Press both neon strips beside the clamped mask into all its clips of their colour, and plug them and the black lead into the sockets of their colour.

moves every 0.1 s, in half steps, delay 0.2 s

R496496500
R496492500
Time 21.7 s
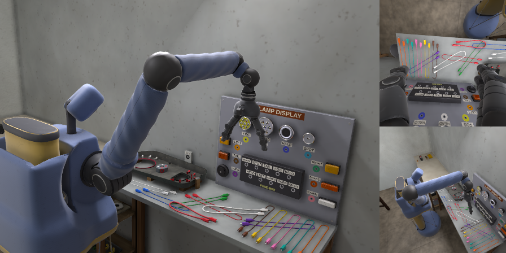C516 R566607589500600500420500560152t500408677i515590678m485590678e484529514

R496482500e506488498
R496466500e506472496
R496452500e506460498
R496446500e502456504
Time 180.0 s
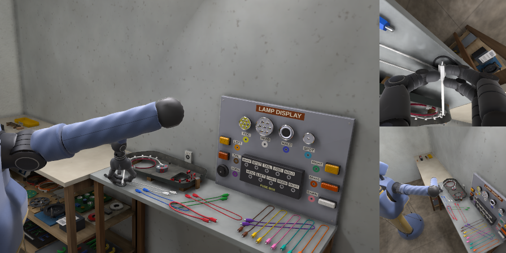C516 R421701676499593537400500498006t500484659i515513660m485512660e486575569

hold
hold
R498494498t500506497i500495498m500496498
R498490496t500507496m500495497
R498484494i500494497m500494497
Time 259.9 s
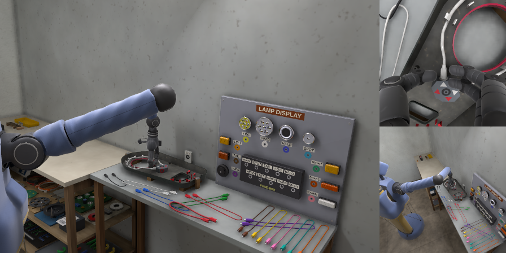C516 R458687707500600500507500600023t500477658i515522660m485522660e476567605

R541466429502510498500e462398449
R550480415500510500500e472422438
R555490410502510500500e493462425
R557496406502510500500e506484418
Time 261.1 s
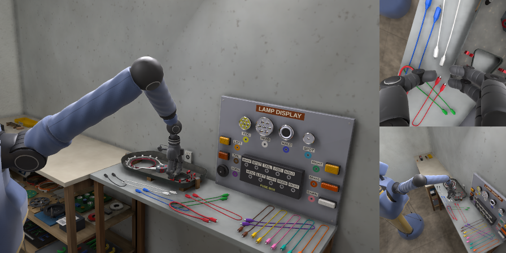C516 R494678648503600505528494596023t500477658i515522660m485522660e466536553

R567496385502510498500e478488438
R566494387502512498500
R566496389500512500500
R566500391500512500500
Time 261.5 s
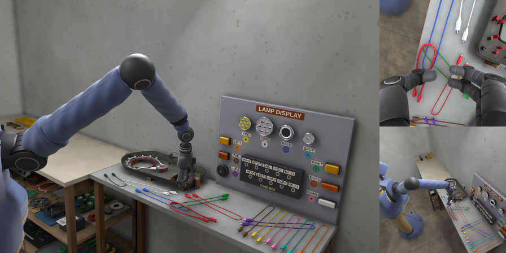C516 R507678626503600507535492593023t500477658i515522660m485522660e461532535

R562510398502510498500
R552524414502510498500
R541536429500508498500
R530546448500506498500
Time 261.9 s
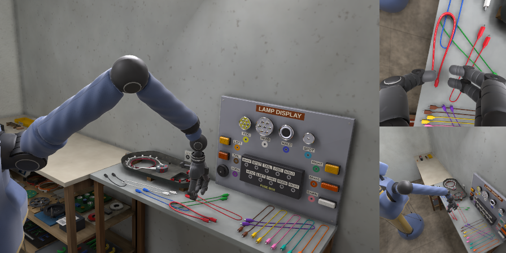C516 R523680599504600509544490589023t500477658i515522660m485522660e457533521

R519548463500506498500
R512536477
R507520486
R500506496
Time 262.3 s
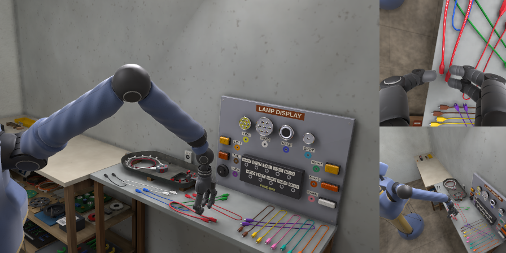C516 R529691588505599509548489587023t500477658i515522660m485522660e459539515

R498500500500502500500
hold
hold
hold
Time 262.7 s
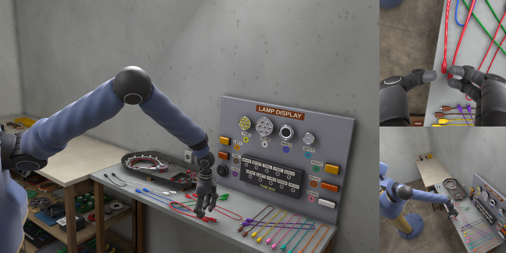C516 R530693587505599510549489587023t500477658i515522660m485522660e460541515

R496496502
R496496504
R498498506
hold
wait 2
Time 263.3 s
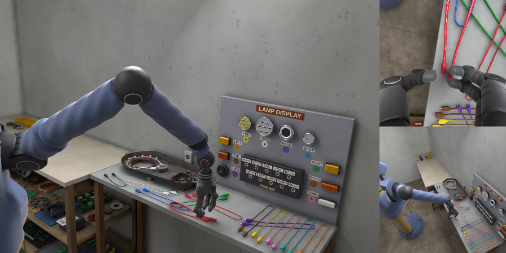C516 R530693588505599509549489587023t500477658i515522660m485522660e461541515

R504498500498498500500
R512502503496498500500
R524508506494496502500
R533510508492494503500
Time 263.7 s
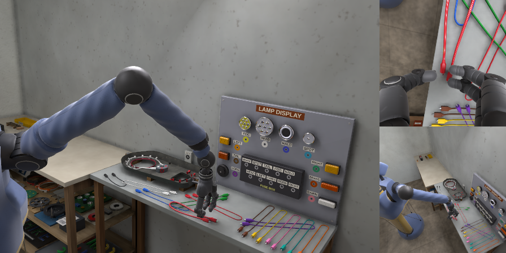C516 R531693588505600509548490587023t500477658i515522660m485522660e461541516

R537512509492492505500
R533510508492492503500
R526506504492494501500
R516502503
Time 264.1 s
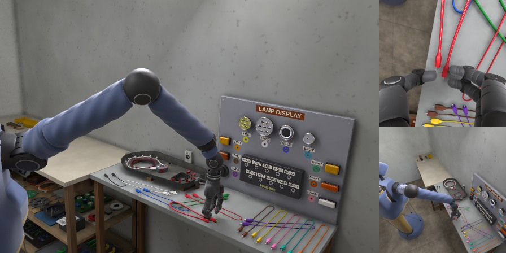C516 R539696589501600503544497590023t500477658i515522660m485522660e466543525

R506500502498498500500
hold
R498496500500500500500
hold
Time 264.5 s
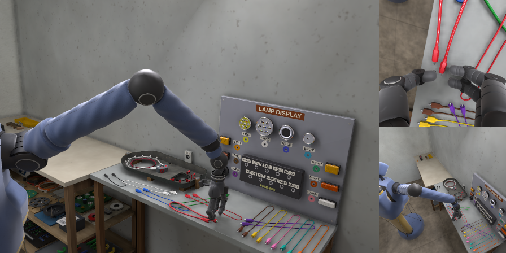C516 R542697589500600500542500591023t500477658i515522660m485522660e469544532

R498498502
R498504502
R496512504
R496520504
R496522506
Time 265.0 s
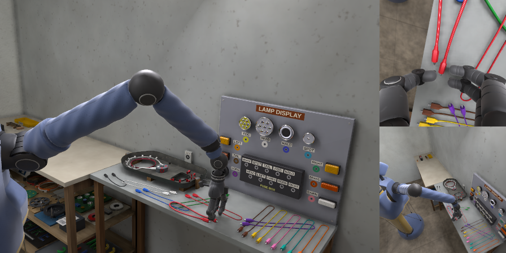C516 R542698590500600500542500591023t500477658i515522660m485522660e469545532

R501516508
R507508513
R511502517
R511498521
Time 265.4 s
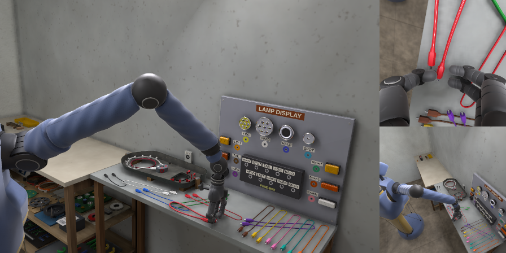C516 R542702591500600500542500591023t500477658i515522660m485522660e471548533

R510498523
R512496523
R511492519
R507488515
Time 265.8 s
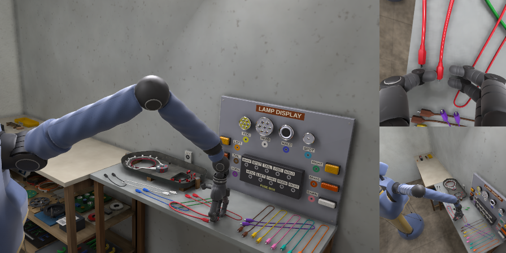C516 R545703596500600500542500591023t500477658i515522660m485522660e473550537

R502478506e503498518
R494470500
R480472493500502500500
R469480486500504500500
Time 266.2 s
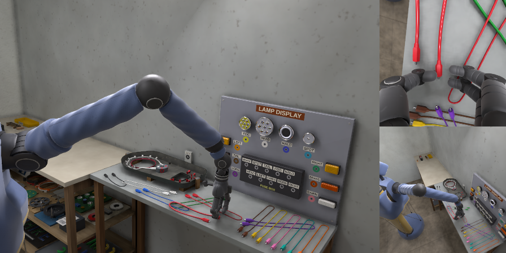C516 R547700598500600500542500591023t500477658i515522660m485522660e473549539

R459490479500506500500
R451496478500506500500
R447496478500506500500
R451496478500504500500
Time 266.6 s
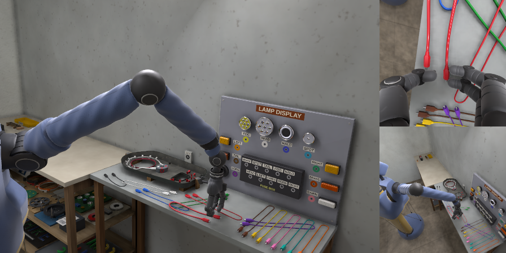C516 R540697595500600500545500589023t500477658i515522660m485522660e470545535

R463496483500504502500
R475498490
R486498495
R496498500500500500500
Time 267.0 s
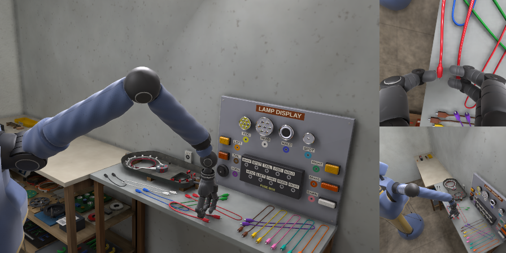C516 R530697591500600500548500588023t500477658i515522660m485522660e466542528

hold
hold
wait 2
R496502498502502498500
R496510496506502496500
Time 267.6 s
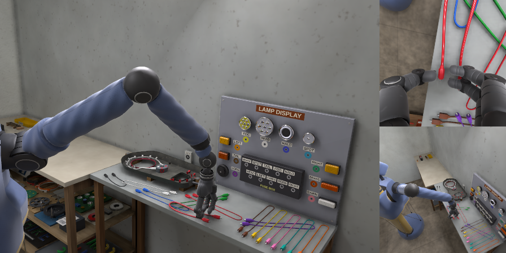C516 R530697591500600500548500588023t500477658i515522660m485522660e466542527

R496518496506502496500
R496522498506502496500
R496518500
R498510500
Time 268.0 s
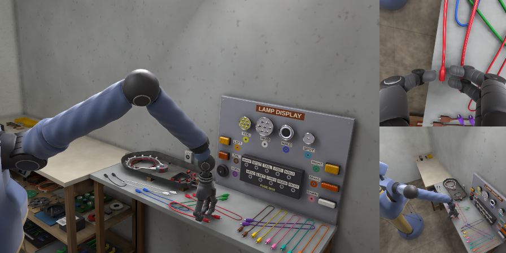C516 R529700590502600504549496587023t500477658i515522660m485522660e466544524

R498504502
hold
hold
hold
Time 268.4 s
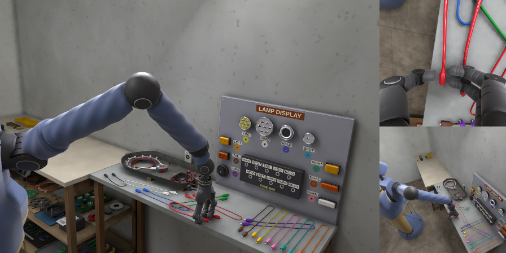C516 R529703590503600505550495587023t500477658i515522660m485522660e467546522

hold
R500500500t500504500i500496500m500496500
R502504500i500495500
Rt500504500i500495500m500496500
Rt500503500i500495500m500495500
Rt500503500i500495500
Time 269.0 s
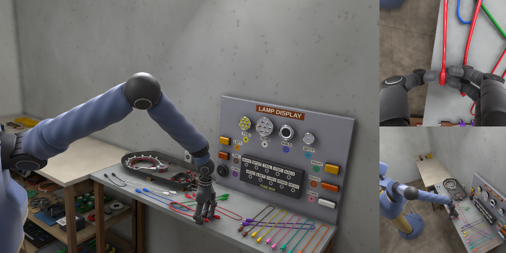C516 R530704590503600505550495587018t500479658i515520660m485519660e467546522

Rt500503500i500495500m500496500
Rt500504500i500495500m500495500
Rt500499500i500495500m500499500
Rt500500499i500499500
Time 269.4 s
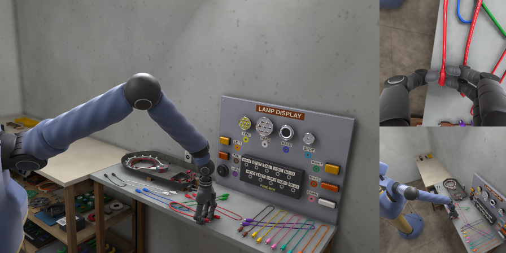C516 R530704590503600505550495587009t500482659i515514660m485515660e467546522

Rt500502499i500498499m500498499
hold
hold
R498494502
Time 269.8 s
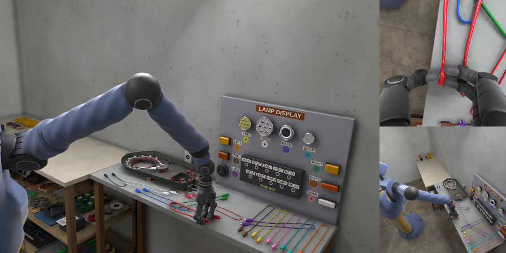C516 R530704590503600505550495587008t500482658i515512660m485514660e467546523

R498492502
R498490500
R498488500
hold
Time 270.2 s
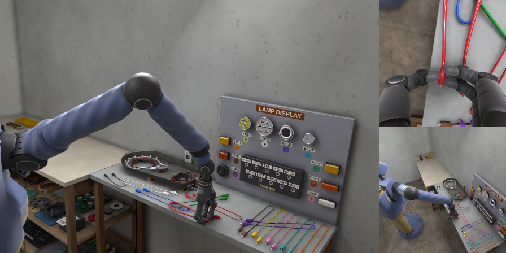C516 R530703590503600505550495587006t500484659i515511660m485513660e467546522

hold
hold
R496488502t500505497i500496498m500495498
R494478504t500506497
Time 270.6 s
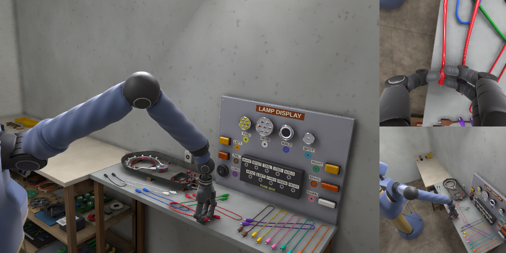C516 R530702590503600505550495587006t500484659i515511660m485513660e466545522

R490464505i500495498
R488456505t500507496i500495497m500494497
R490460505i500494497
R492472505t500508496
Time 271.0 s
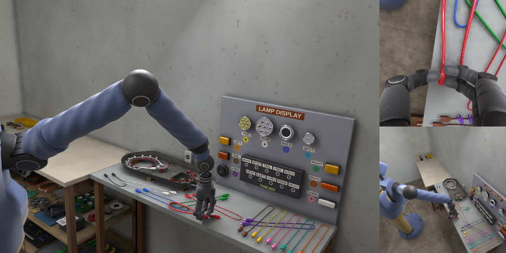C516 R529698590503600505550494587005t500484659i515511660m485513660e465543521

R496486504m500493497
Ri500493496m500493496
R498498500t500509495m500492496
hold
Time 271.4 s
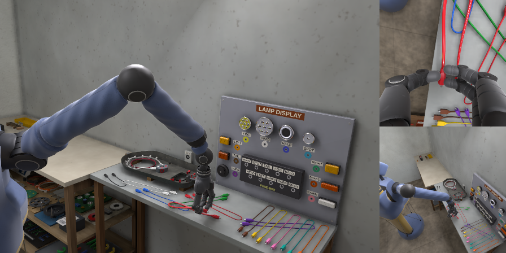C516 R527692591503600505550494587005t500484659i515511660m485513660e462540521

Rt500510494i500492495
hold
Ri500491495m500491495
hold
